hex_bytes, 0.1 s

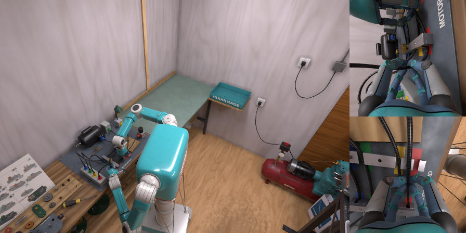R -367 1334 1028, 4 99 10, 34 8 -94, 9, tips 0 -11 122, 11 0 122, 0 11 123, -11 0 123. L -438 1307 900, -39 34 86, 80 59 14, 9, tips 0 11 123, 10 0 122, 0 -11 122, -12 0 123. Base. Camera 2226, 2 65 76, 100 -4 0

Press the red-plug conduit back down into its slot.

8168108027F3802857FFF800800800800800800800800800800800800800800800800800800FFF800800800800800800800800800800800800800800800
